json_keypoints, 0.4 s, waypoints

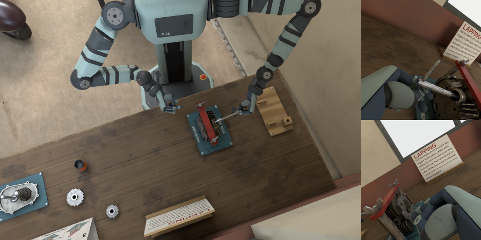R 377 -14 101, 28 94 -17, 96 -29 -1, 0, tips 17 37 67, 15 40 104, 5 37 62, -8 34 55. L 437 204 108, 18 -94 -29, -89 -28 37, 0, tips 13 -52 97, 18 -36 103, 4 -24 94, -9 -37 46. Base. Camera 834 -45 1335, -31 2 -95, 13 99 -2
{"right": {"points": [343.4, -127.2, 121.6, 367.4, -11.0, 101.3, 386.6, -16.7, 101.0], "thumb": [17.4, 37.2, 67.3], "index": [14.7, 40.1, 104.2], "middle": [5.1, 36.8, 62.1], "ring": [-8.1, 34.1, 55.3]}, "left": {"points": [416.0, 317.3, 142.5, 428.2, 201.6, 111.3, 445.9, 207.2, 103.9], "thumb": [12.5, -52.0, 96.8], "index": [18.3, -35.5, 102.7], "middle": [3.5, -24.3, 94.5], "ring": [-8.6, -36.7, 46.1]}, "base": [0.0, 0.0, 0.000]}

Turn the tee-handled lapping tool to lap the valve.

{"right": {"points": [344.8, -126.7, 122.2, 368.5, -10.7, 100.7, 387.7, -16.3, 100.5], "thumb": [17.8, 37.0, 67.5], "index": [14.9, 39.5, 104.0], "middle": [5.2, 36.8, 62.0], "ring": [-8.1, 34.1, 55.2]}, "left": {"points": [427.2, 325.3, 143.2, 441.9, 212.2, 104.7, 460.3, 213.8, 112.3], "thumb": [19.5, -72.0, 81.3], "index": [13.9, -21.2, 93.9], "middle": [2.8, -23.4, 93.1], "ring": [-8.5, -36.3, 46.7]}, "base": [0.1, 0.0, 0.001]}
